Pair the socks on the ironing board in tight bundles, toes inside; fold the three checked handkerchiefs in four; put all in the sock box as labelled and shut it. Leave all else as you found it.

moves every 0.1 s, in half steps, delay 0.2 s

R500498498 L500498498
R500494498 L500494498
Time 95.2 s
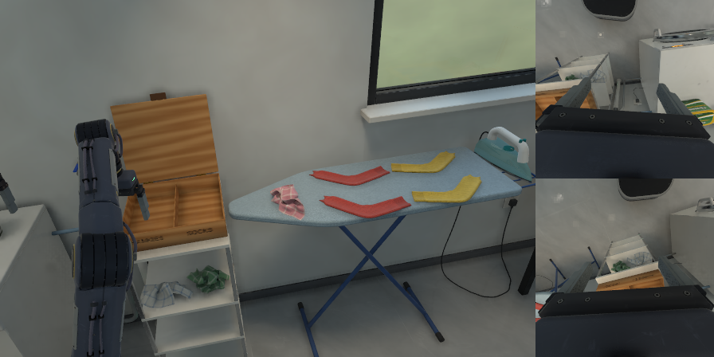C532 R395645442500600500400500503110e416614371 L306640449500600500400500503110e280614383

R500484498e500484500 L500484498e500484500
R500470498e500468500 L500470498e498468498
R500456496e500458500 L500456496e500456500
R500448496e498458504 L500446496e506458504
R500446498e498456504 L500446498e508456501
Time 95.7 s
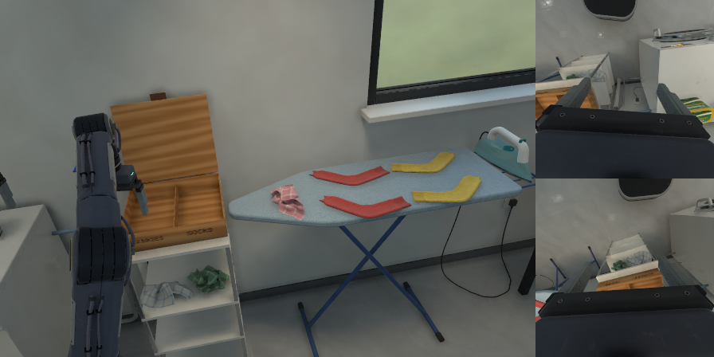C532 R395639441500600500400500503110e416609372 L306634449500600500400500503110e280608383

R500452500e498458504 L500452498e506456500
R500452498e498456502 L498454498e506456498
R500456496e500456500 L500456498e500458500
R498458496e500456500 L500458498e496458502
R500458498e500458502 L500456498e498458500
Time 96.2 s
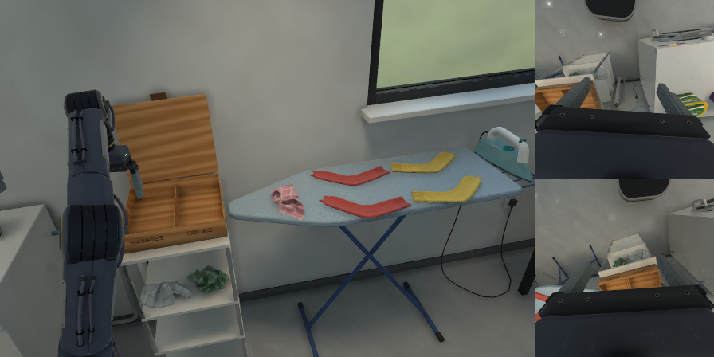C532 R395626441500600500400500503110e416597372 L306620449500600500400500504110e281596383

R500454498e500456502 L500454498e500456500
R500458498e500456500 L500458496e494458502
R498468498e502456496 L500470496e490458499
R498484498e502474496 L498484498e494474498
hold
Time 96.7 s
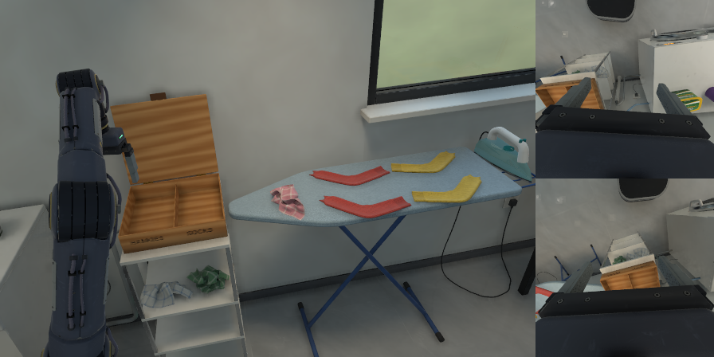C532 R395616442500600500400500503110e416588372 L306611449500600500400500504110e280587384

hold
hold
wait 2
B500499500
B502495501
B503491501
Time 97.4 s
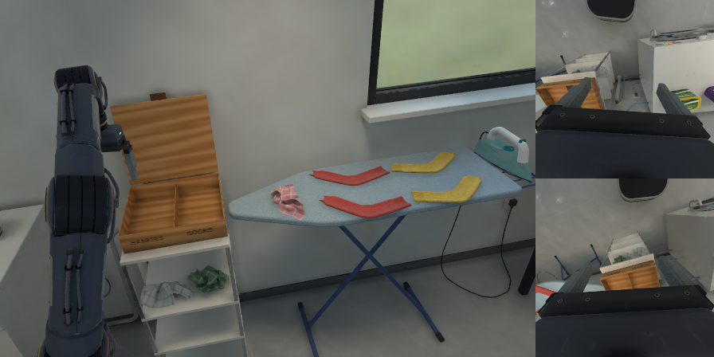C532 R395615442500600500400500504110e417584372 L306610449500600500400500503110e280584383

B505486502
B506482502
B507478503
B509473503
B511469504
